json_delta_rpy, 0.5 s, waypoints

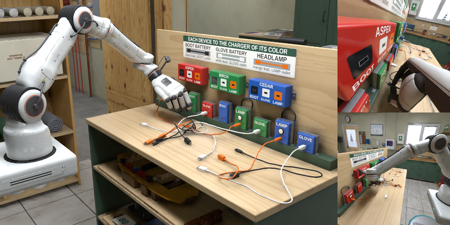R 763 44 45, 39 -3 -92, -1 -100 3, 0, tips 25 54 155, 26 79 156, 9 65 89, -15 61 79, -32 60 71. Base. Camera -276 -1300 570, 55 78 -30, 81 -58 -2

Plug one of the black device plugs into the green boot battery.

{"arm": {"position": {"x": 15.0, "y": 0.2, "z": -1.6}, "rotation": {"roll": 0.0, "pitch": 0.1, "yaw": 0.0}, "thumb": {"thumb_x": 1.9, "thumb_y": 10.2, "thumb_z": -4.8}, "index": {"index_x": 1.6, "index_y": -9.7, "index_z": -5.7}, "middle": {"middle_x": 0.0, "middle_y": 0.0, "middle_z": 0.2}, "ring": {"ring_x": 0.6, "ring_y": 0.3, "ring_z": 0.6}, "little": {"little_x": 0.1, "little_y": 0.0, "little_z": -0.5}}}
